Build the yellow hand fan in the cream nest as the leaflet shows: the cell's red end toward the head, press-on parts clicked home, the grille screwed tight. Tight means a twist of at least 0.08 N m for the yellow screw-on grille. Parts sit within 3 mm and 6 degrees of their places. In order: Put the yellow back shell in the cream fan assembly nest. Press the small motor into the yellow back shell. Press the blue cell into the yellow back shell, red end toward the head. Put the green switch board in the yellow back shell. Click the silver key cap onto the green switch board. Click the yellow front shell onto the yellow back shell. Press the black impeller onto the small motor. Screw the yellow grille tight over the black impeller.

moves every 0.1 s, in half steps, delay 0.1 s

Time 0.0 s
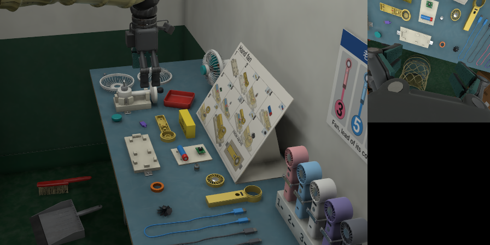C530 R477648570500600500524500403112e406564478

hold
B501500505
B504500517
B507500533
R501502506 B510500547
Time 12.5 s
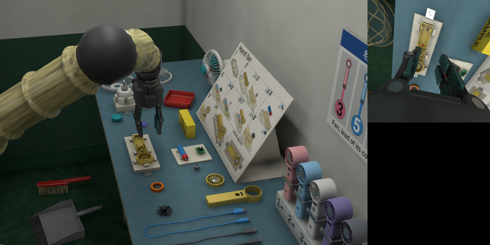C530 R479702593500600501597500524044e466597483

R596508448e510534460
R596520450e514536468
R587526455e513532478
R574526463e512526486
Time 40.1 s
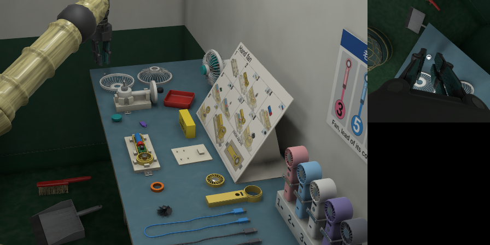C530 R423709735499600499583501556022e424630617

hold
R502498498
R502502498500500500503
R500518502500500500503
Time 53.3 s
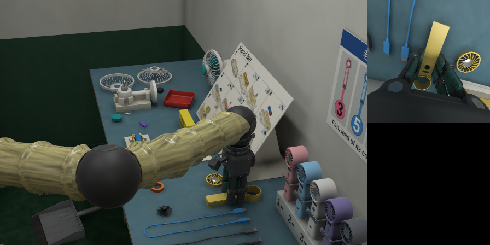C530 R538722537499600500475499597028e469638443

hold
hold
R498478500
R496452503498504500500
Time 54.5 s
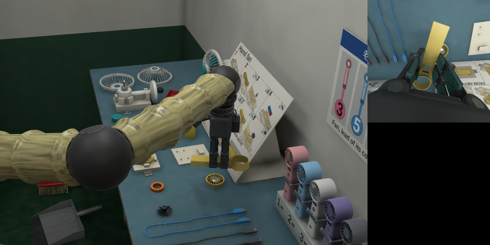C530 R525695547501600500518500598028e465625444

R435482554500538502500
R435490554500538502500
R433496554500538502500
R433504556500536500500
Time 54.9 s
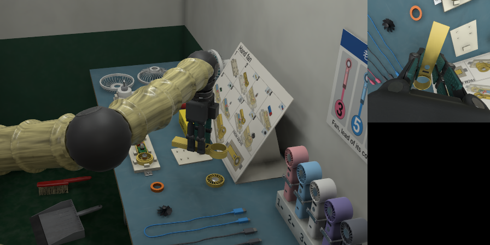C530 R511692559500600500546500589028e465617450

R435510556500536500500e503470534
R435514554502538502500e505474536
R437518553502538502500e504472540
R437520553502538500500e503468548
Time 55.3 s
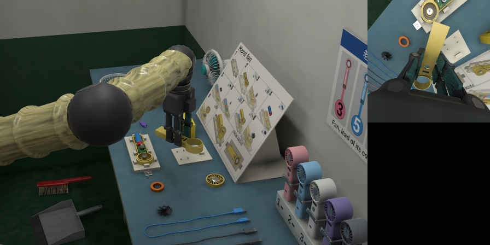C530 R497695570500600500569500573028e466610459

R437524553500538500500e503468552
R439526553500536502500e504468556
R441532553502536502500e505470560
R443534553502536500500e505470562
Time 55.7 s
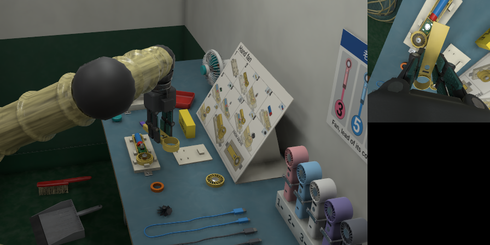C530 R483700582500600500586500551028e466603472

R446534548502534500500e503474562
R453532541502530500500e502478556
R466524529502522502500e502486542
R480514519500514502500e502492526
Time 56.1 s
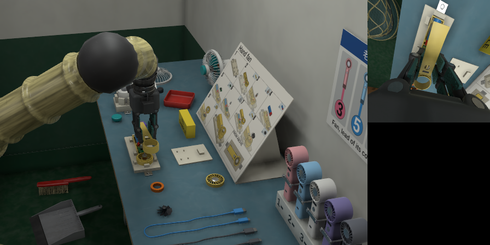C530 R474707590500600500595500531028e466598482

R491506509
R497502505500502500500
hold
R500500500
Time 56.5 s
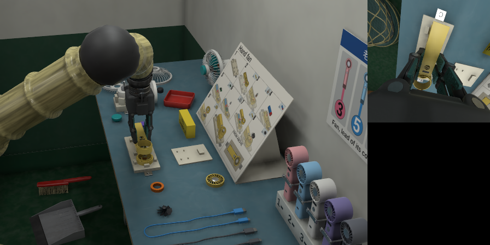C530 R471709593500600500597500524029e467597486

R502500498
hold
R500504500
R498516500
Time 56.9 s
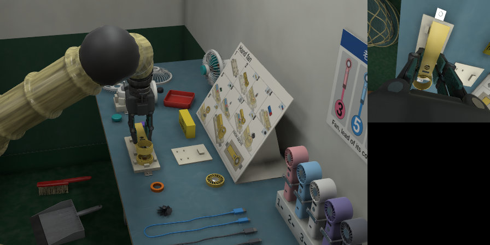C530 R471709593500600500597500524030e467597486

R498524500
R500526500
R500522500
R500518500
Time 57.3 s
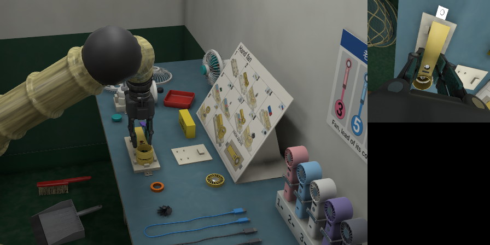C530 R471713593500600500597500524031e468598488

R498512500
R500508500502500500500
hold
R498508502
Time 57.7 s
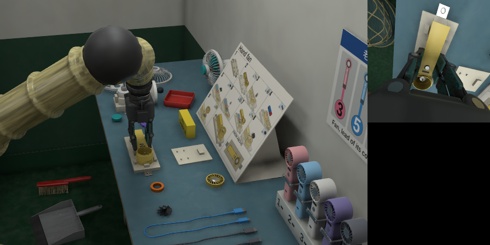C530 R471715592500600500597500524031e468598488

hold
R500512502
R500520500e510514501
R498524502
R500524502
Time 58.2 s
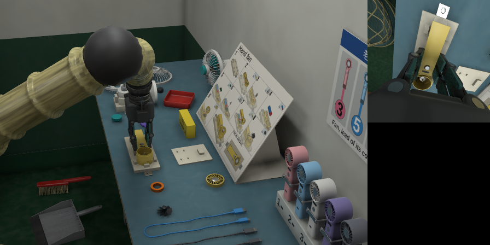C530 R471715592500600500597500524031e468599488

R499518504
R499510504
R499504504
R499498504
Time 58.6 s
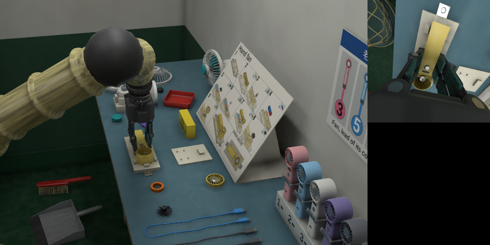C530 R471715592500600500597500524031e468599488

R499496504
hold
hold
R500496502502500500513
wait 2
